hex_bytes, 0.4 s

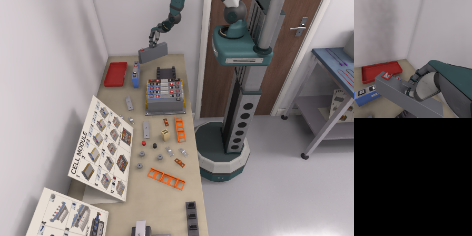R -164 703 1289, -32 92 -24, -60 0 80, 8, tips 16 35 124, 22 58 125, 4 58 123. Base. Camera 936, -1 74 67, 100 1 0

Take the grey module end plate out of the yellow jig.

6239CA76377A800949FFF800800800800800800800800800800800800
